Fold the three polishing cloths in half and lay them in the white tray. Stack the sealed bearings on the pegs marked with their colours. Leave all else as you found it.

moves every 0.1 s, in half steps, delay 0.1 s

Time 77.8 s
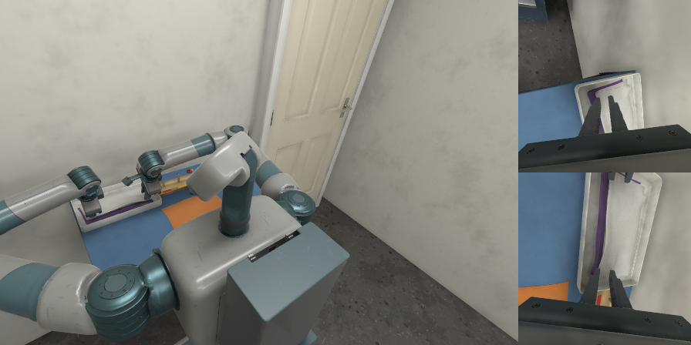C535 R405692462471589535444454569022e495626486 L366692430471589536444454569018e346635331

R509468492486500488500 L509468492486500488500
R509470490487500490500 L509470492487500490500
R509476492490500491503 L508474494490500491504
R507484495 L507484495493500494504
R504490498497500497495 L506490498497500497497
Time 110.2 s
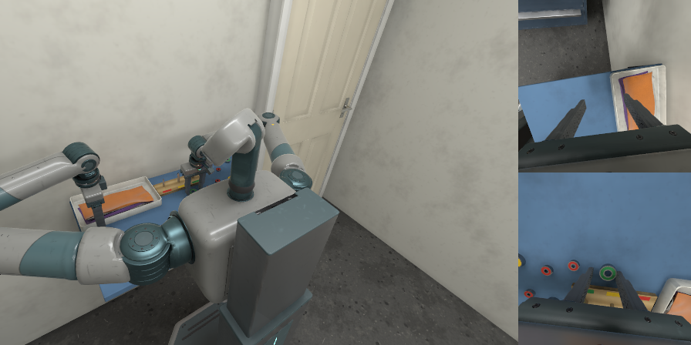C535 R451701486489598514422500437054e528624524 L383677413489598513438483576090e347622332

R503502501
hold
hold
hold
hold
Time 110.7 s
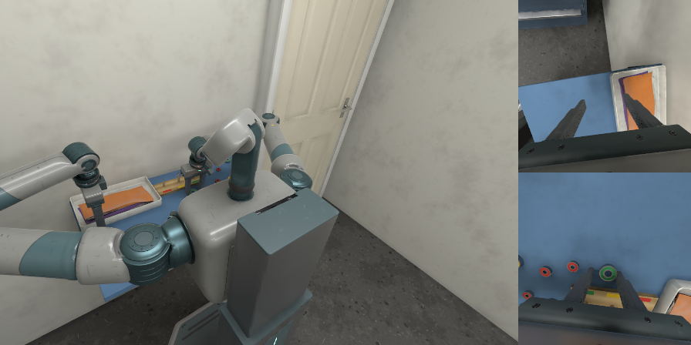C535 R451702486489598514422500437054e528624525 L383677413489598513438483576090e347622332

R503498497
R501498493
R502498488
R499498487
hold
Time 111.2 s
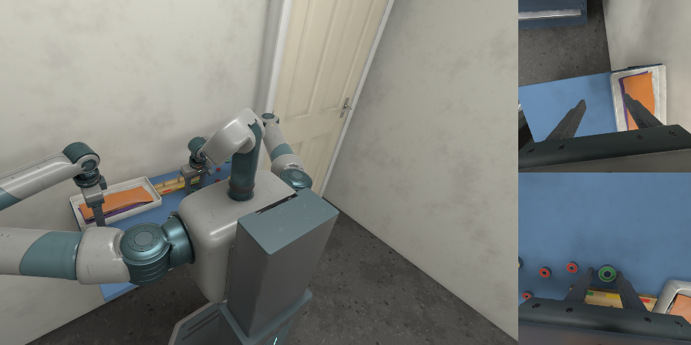C535 R451702485489598514422500437054e527624524 L383677413489599513438483576090e347622332

hold
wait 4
R501500497
hold
hold
R502498499
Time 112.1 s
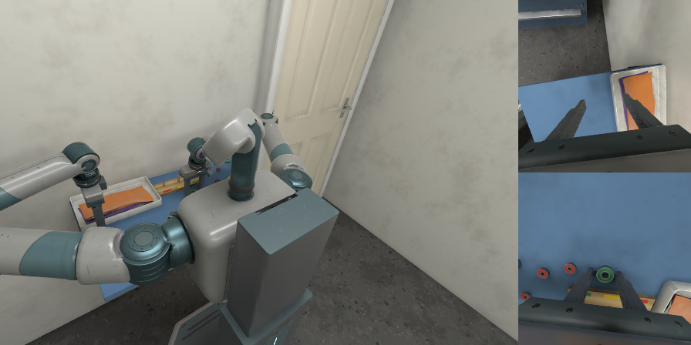C535 R451702484489598514422500437054e526624524 L383677413489598513438483576090e347622332

hold
hold
R502498499500500500479
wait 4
R502498499500500500494
hold
hold
R502494499
R502488499
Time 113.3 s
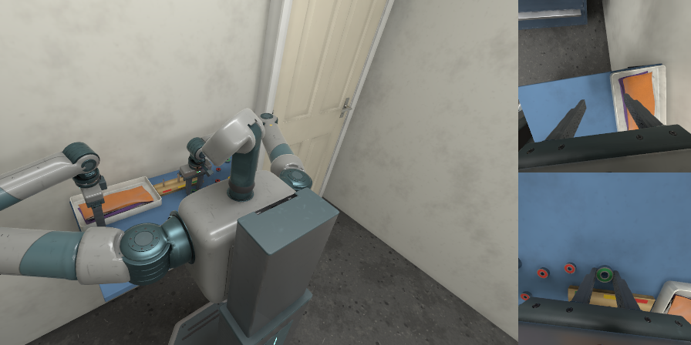C535 R450702484489598514422500437038e526624524 L383677413489599513438483576090e347622332

R502480499
R502472499e499478498
R503466501
R503460503
R501454513
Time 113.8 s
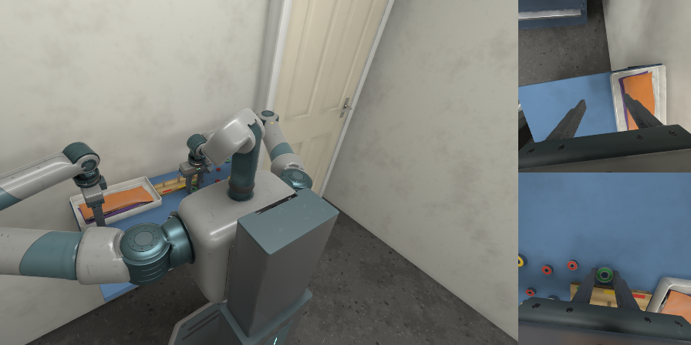C535 R450697484489598514423500437038e526621524 L383677413489599513438483576090e347622332

R501450523
R499448538
R498452546
R499460550
R498468553
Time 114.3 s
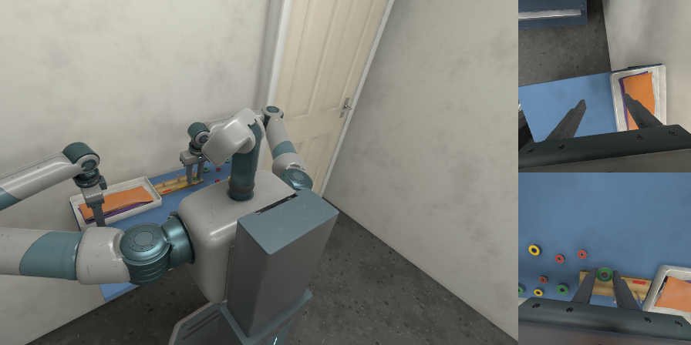C535 R450687491489599513422500437038e530616524 L383677413489598513438483576090e347622332

R499476550
R501484549
R503490542
R501494534
R502496521
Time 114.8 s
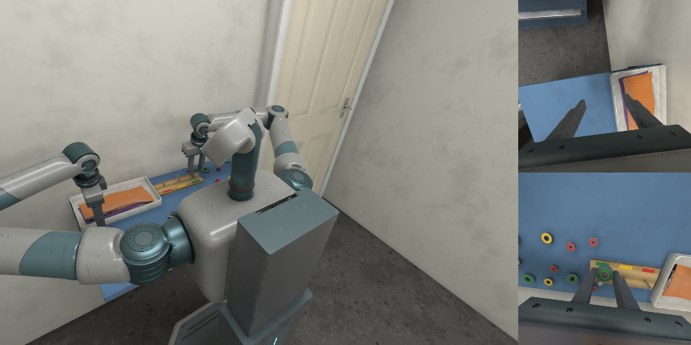C535 R450683501489599513423500437038e535614525 L383677413489598513438483576090e347622332

hold
hold
hold
R496498506
R489498515
R482500523
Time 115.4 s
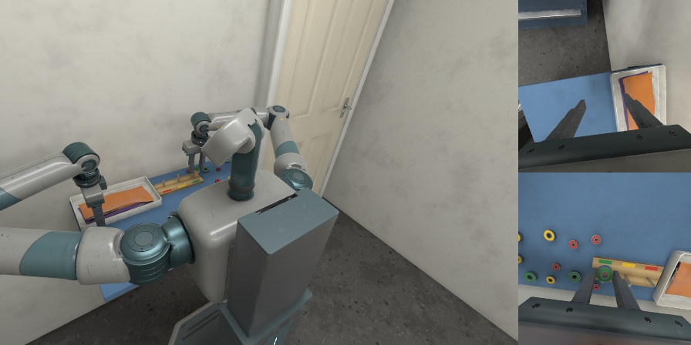C535 R450683503489598514422500437038e536614525 L383677413489598513438483576090e347622332

R479500526
R480502524e484500498
R484502520
R489504515
R492506512
